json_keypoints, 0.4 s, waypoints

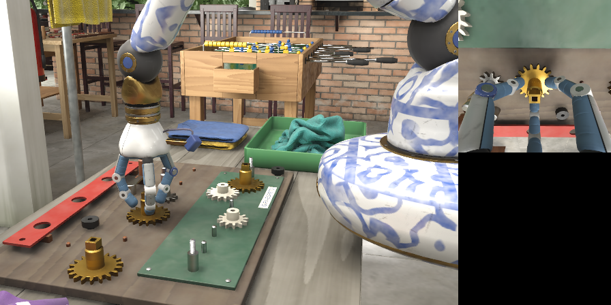R 531 39 50, 0 0 -100, 48 88 0, 40, tips 0 -28 146, 24 14 146, -25 14 147. Base. Camera 170 784 397, 26 -92 -30, -96 -27 0
{"arm": {"points": [531.1, 39.1, 170.4, 516.5, 12.9, 50.4, 545.2, 65.2, 50.3], "thumb": [0.0, -27.7, 146.3], "index": [23.9, 14.1, 146.4], "middle": [-24.5, 13.7, 147.0]}, "base": [0.0, 0.0, 0.000]}

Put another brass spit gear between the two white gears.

{"arm": {"points": [531.1, 38.8, 170.6, 519.5, 17.8, 50.6, 542.3, 60.0, 50.6], "thumb": [0.0, -21.9, 146.3], "index": [18.5, 10.3, 146.4], "middle": [-18.4, 10.5, 146.4]}}
